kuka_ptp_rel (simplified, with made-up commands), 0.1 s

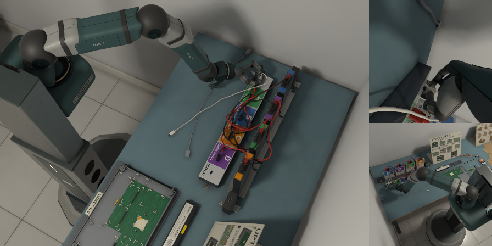R joints 51 81 80 -51 -73, 485 -567 48, -1 -90 -43, 100 -2 2, 0, tips 15 36 105, 19 57 108, 7 45 63. Torso joints 768. Base. Camera -370 -789 1431, 36 26 -89, 46 -88 -7

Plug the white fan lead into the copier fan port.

; hold
